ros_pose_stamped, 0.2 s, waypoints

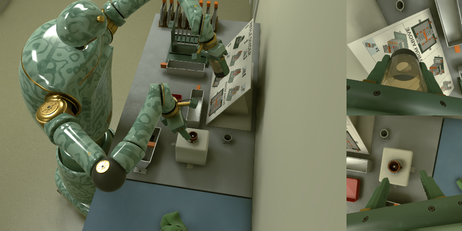R 505 -131 223, 37 13 -92, 37 -93 2, 60. L 597 143 263, 41 -7 -91, -70 61 -36, 56. Base. Camera 616 -854 1238, -13 60 -79, 98 18 -2
right_pose: {position: {x: 0.5053, y: -0.1312, z: 0.2228}, orientation: {x: -0.962, y: -0.189, z: -0.196, w: 0.027}}
right_gripper: {position: 0.0599}
left_pose: {position: {x: 0.5971, y: 0.1430, z: 0.2634}, orientation: {x: -0.422, y: 0.881, z: -0.123, w: 0.174}}
left_gripper: {position: 0.0565}
base: {forward: 0.0000, left: 0.0000, turn_left: 0.000}

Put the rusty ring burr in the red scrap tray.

right_pose: {position: {x: 0.5236, y: -0.1023, z: 0.1906}, orientation: {x: -0.960, y: -0.198, z: -0.196, w: 0.035}}
right_gripper: {position: 0.0539}
left_pose: {position: {x: 0.5978, y: 0.1453, z: 0.2646}, orientation: {x: -0.420, y: 0.882, z: -0.122, w: 0.176}}
left_gripper: {position: 0.0506}
